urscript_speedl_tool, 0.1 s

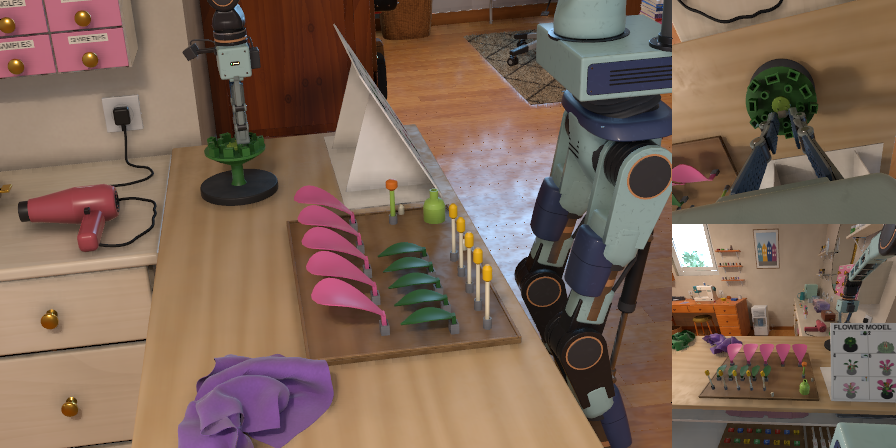R -231 619 1784, 0 100 0, -18 0 98, 21. Base. Camera 1527, -3 42 90, 100 7 0

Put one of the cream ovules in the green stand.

speedl(in_tool([0.000, 0.000, 0.005, 0.00, 0.00, 0.00]), a=5)
rq_move(217)
set_base([0.000, 0.000, 0.00])
